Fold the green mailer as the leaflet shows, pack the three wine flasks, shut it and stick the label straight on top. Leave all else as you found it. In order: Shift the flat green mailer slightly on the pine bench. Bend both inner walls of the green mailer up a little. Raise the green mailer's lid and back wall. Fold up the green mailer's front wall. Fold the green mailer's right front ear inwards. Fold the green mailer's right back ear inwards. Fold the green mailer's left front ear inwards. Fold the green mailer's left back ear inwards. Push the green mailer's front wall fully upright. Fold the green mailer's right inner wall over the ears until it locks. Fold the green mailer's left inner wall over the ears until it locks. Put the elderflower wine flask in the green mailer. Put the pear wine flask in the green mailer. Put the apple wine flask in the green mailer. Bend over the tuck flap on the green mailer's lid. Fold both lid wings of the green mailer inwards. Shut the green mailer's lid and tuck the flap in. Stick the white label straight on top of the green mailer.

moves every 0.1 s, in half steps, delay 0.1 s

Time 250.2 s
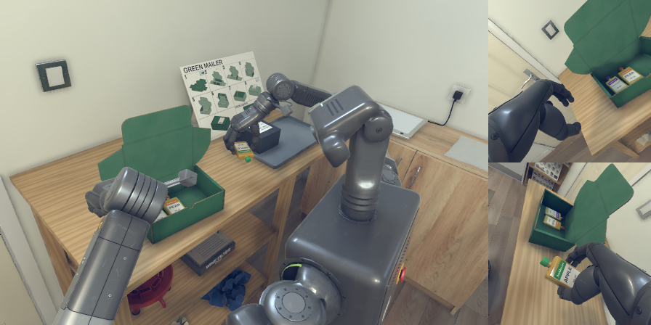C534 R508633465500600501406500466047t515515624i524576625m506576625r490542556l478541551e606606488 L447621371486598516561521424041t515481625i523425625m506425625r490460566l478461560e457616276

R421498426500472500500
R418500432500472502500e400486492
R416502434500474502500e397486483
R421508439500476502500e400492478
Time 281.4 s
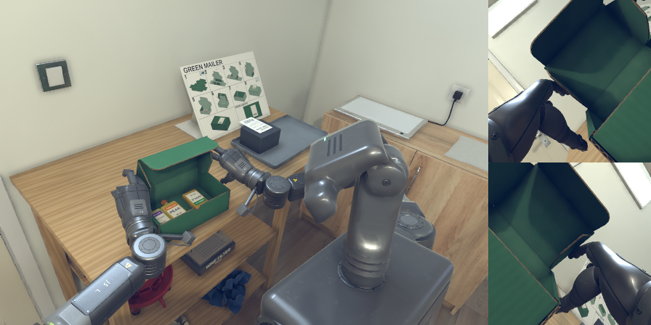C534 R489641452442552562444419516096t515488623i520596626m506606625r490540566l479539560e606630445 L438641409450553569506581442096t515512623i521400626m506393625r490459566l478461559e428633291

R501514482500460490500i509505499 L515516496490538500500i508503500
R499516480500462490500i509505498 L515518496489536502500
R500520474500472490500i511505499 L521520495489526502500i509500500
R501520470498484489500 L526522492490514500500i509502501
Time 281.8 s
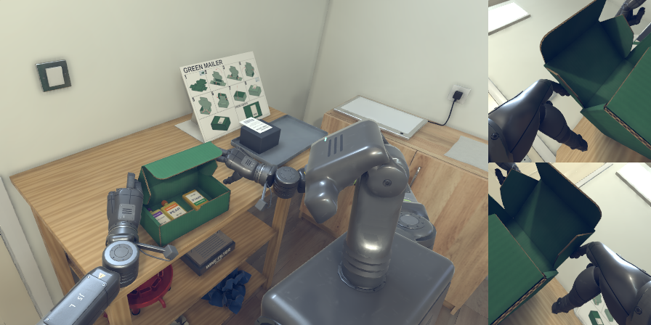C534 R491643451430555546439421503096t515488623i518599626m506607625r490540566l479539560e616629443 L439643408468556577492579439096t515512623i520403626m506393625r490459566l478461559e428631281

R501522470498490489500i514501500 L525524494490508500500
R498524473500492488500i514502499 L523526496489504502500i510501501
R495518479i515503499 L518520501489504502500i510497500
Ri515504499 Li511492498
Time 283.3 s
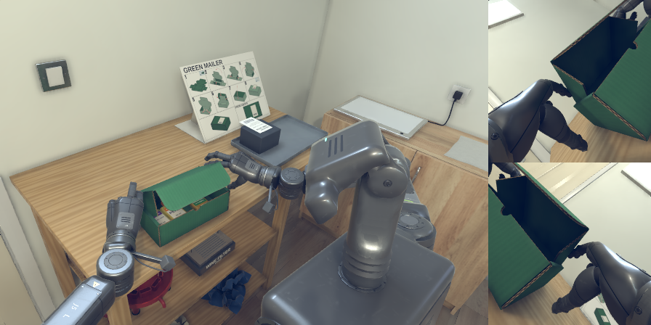C534 R494647449431559542436423504096t515488623i523595626m506607625r490540566l479539560e619628442 L440647404471560575492576436096t515512623i522408627m506393625r490459566l478461559e429631277

hold
Li514485496
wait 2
Li514485495
Li514484495
R489510480t500506502i510501500m500498500 Lt500493502i509490498m500502500
R498508488t500514502i503504499m500492500 L512500502t500487502i503492499m500508500
R508504499t500517501i501505499m500488500 L499494492t500484501i502493499m500512500
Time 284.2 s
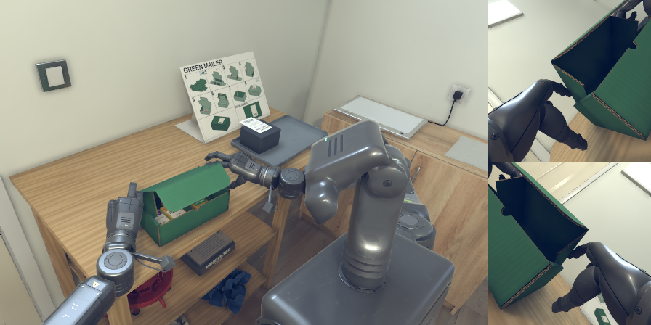C534 R494647449431559542436423503094t515491624i523594627m506605625r490540566l479539560e620628442 L440647404471560575492576436092t515509624i522408627m506395625r490459566l478461559e429631277

R518490511i501505499m500488500 L485480481t500488500i501493498m500512500
R527472523t500510500m500488500 L474460473t500491500m500512500
R529462533497496491500m500488500 L480442472494496497500i500498499m500512500
R522462540490494486500t500509500i500495501m500498500l500500499 L493434481489486490500t500495500m500505500
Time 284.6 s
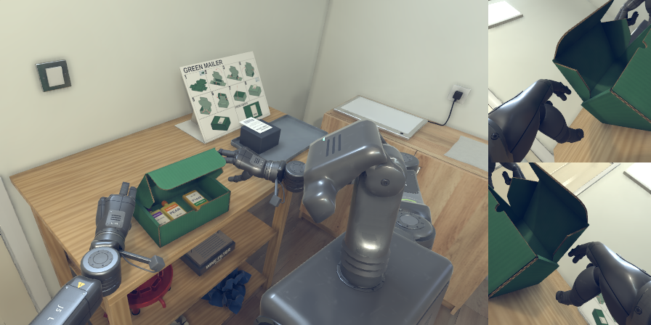C534 R498644453431561539434425501072t515508624i524600626m506590625r490540566l479539560e624626440 L436642400473561574490575434072t515493625i524401625m506410625r490459566l478461559e429627273

R512470540486492484500t500501500i500499500m500499500l500501500 L506436491488482486500i500499500m500504500
R500486535482490483500i500495500m500497500l500501500 L515446496486480484500t500494499i500506501m500503499
R493494529481490481500t500498500i500491499l500500501 L519452497484480483500t500501500i500502501m500501500e496444526
R494494527481490481500i500490499l500499500 L519452497484480483500t500501500i500507500m500501500
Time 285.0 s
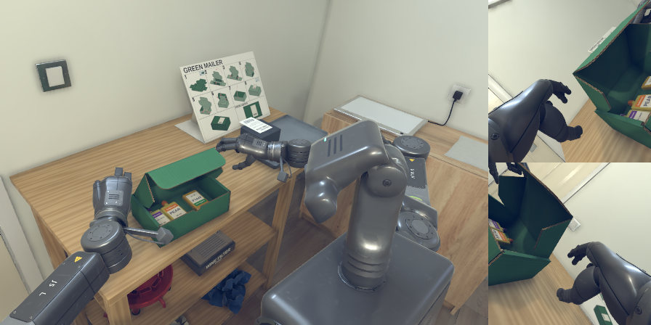C534 R499640460437573527425434504064t515511625i524595626m506585625r490540566l479540560e625612440 L438630398471571564507569428062t515487624i524403626m506417625r490459566l478461559e429615273

R495492532481490481500i500491500 L519448497484480483500i500510499
R491492533485490479500t501512499i500498500m500494499r500500499l500500499e432390485 L521450497484480483500
R487496530487488478500t500499500i500499500m501500500r499500500l501500500e429422488 L519448497484480483500t500498500i500499500m500502500
R480508523488484476500t500497500i500497500m500501500e424454496 L520448499482478483500t501483498i499504501m500508499r500500499l501500499
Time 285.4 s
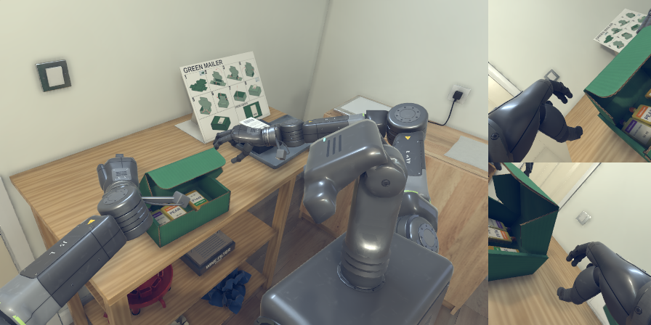C534 R497639467447584512416446505052t515516624i524586626m506580625r490540566l479539559e614588438 L442619397472581551527558423059t515489624i524413625m506417625r490459566l478461559e429604280

R471510520490480474500i500497500r500500501e413472500 L525446506481478483500t500500499i500502500m501500500r500500501l501500500
R461514514494476475500t500498500e404490505 L532450515479478480500t500504500i500506500
R452514508500472478500e402508506 L539456524477480480500l500500501
R449518502502472478500e404524507 L547466538475484480500m500498500
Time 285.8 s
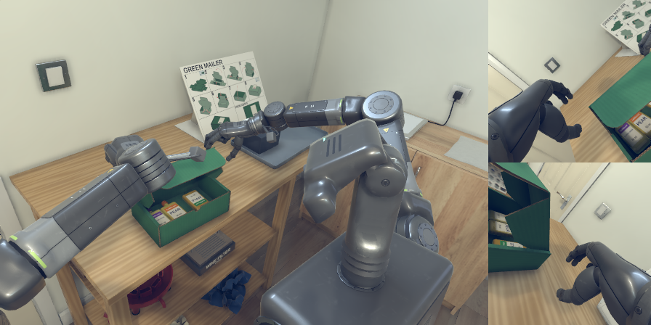C534 R491642471463593499407463493057t515511624i524583626m506582625r490540566l479539560e596581438 L447609399477591533547540421055t515487624i523416626m507418625r490460566l479461559e431591292

R448522498502472478500e404540507 L554480553473488479500
R449526490501476482500e414546504 L560486564473492479500t500501500
R459534479502484488500e442546507 L564490567473492479500
R468538473501492494500e471540505 L562492567471492477500
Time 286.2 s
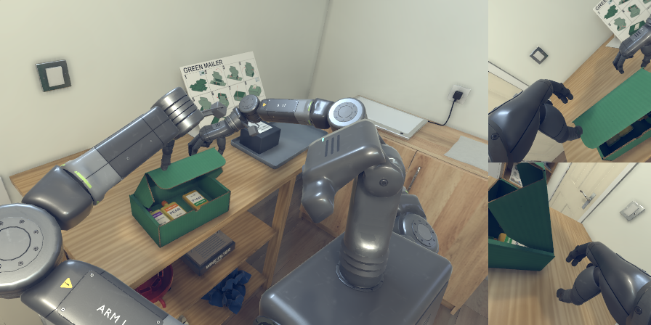C534 R480648469478597494406477474057t515511624i524583625m506583625r490540566l479539560e576589439 L460606410490599512558515420057t515489624i523417626m507417625r490459566l479461560e440579313

R477536468e487532508 L562490567473492477500
R484528471e495522505 L562492569473494479500
R492514485 L560494568473494479500
L553502561475492482500
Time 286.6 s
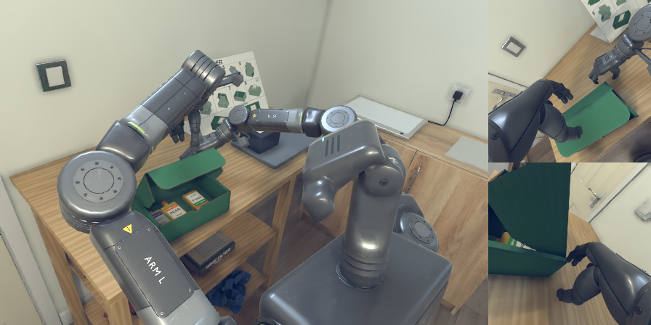C534 R475655464480598493406479472057t515511624i524583625m506583625r490540566l479539560e573595441 L474604425507599490562488423057t515489624i523417626m507417625r490459566l479461560e455575337

L541524545480494485500
L526528527489496490500
L507514507
L498500498
